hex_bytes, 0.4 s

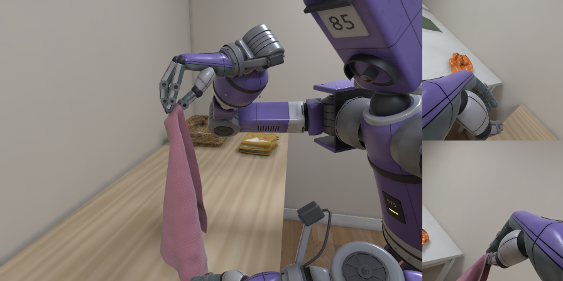R -72 96 502, -51 82 -28, -78 -57 -25, 0, tips 12 40 125, 18 52 126, 3 50 126, -13 47 121. L -42 312 302, -62 42 66, 73 0 69, 24, tips 15 -27 124, 21 -67 125, 4 -66 125, -13 -67 122. Base. Camera 1333, -1 30 95, 100 3 0

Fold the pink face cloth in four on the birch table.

800800800800800800FFF800800800800800800800800800800800800800800800800800800BEF8008008008008008008008008008008008007EC814726
